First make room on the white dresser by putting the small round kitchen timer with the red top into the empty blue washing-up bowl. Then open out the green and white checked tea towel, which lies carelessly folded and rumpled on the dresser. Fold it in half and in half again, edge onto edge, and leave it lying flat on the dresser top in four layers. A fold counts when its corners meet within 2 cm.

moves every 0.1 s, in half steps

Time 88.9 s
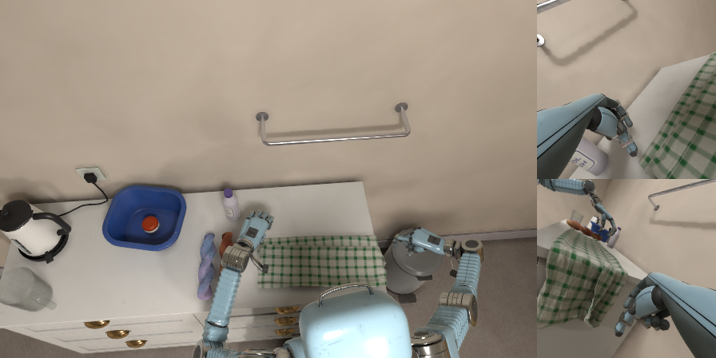C559 R622861388475597496418481555018t517559628i516617627m507570582r490563571l479560563e631797317 L488831392503600508464508407040t516439627i524383627m507383627r489382622l472379606e451813287

R499448496503498484500
R492446490504498480500
R489434485505498477500
R485426484505496477500
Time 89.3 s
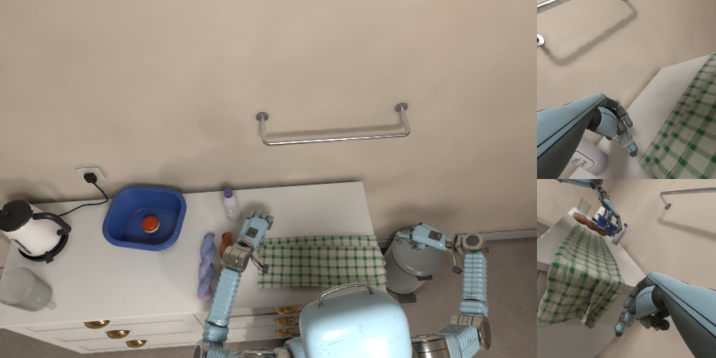C559 R621848386492600499415494553018t517559628i516617627m507570582r490563571l479560563e637800302 L488831392503600508464508407040t516439627i524383627m507383627r489382622l472379606e451813287

R485440486504496480500
R490462492503498488500
R497482497
R500494500500498500500
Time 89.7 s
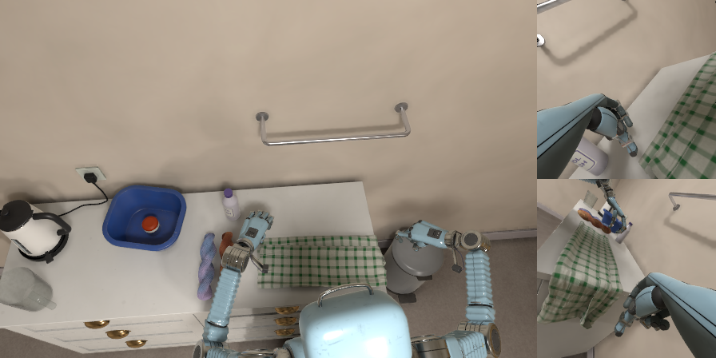C559 R620841385500600500415500552018t517559628i516617627m507570582r490563571l479560563e641798296 L488831392503600508464508407040t516439627i524383627m507383627r489382622l472379606e451813287

hold
R498500500500500500500
hold
hold
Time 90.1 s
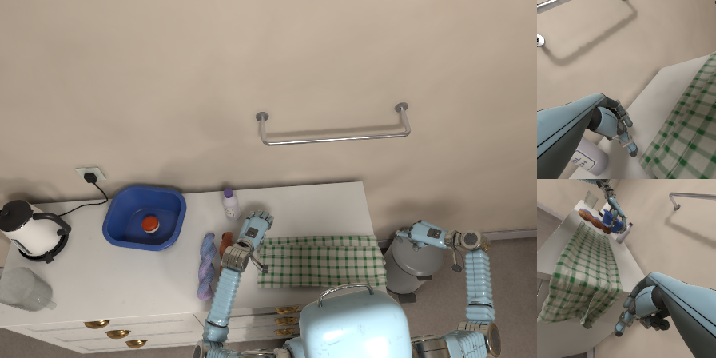C559 R620841385500600500414500552018t517559628i516617627m507570582r490563571l479560563e641798297 L488831392503600508464508407040t516439627i524383627m507383627r489382622l472379606e451813287

R494500499500504500500t499505499i500494500 L500500498t500494499i500506500m500506500r500506500l500506500
R486500497500510500500t499510501i500488500 L501504496500498500500t500490501i500512500m500512500r500512500l500512500
R475498491500520500500t499512499i500488500 L502506490498494502500t500489499i500512500m500512500r500512500l500512500
R466498486502528500500i500495500 L503508486498492502500t500494501i500503500m500502500r500506500l500506500
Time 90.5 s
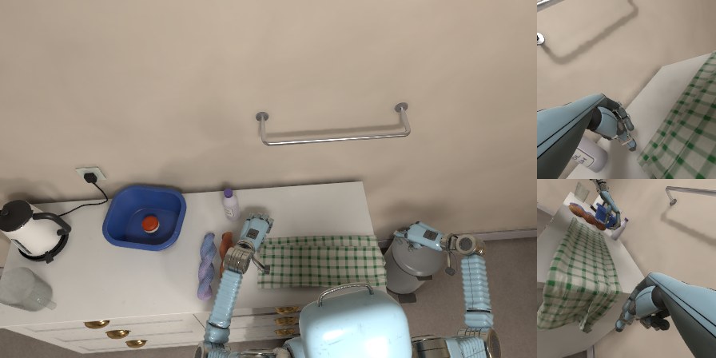C559 R616841383500600500421500561004t518568628i516607627m507570582r490563571l479560563e640800292 L488832390503600507467507406018t516428627i524394627m507394627r489393622l472391606e452814286

R458498485502532500500t498504500 L501512484498492500500t500500501i500503500m500503500r500503500l500503500
R454498484500534502500t499504500i501498500m500498497r500500498l501500497 L502514482498490500500t500498500i500501500m500501500r500501500
R452498483502536502500i500499500m500499500r500500501l501500500 L502514482498490502500t500495498i500507499m500505499
R452498483502536500500t498499499i500497499m500500497r500500499l501500498 L504514482498490502500t500499498i500501500m500501500
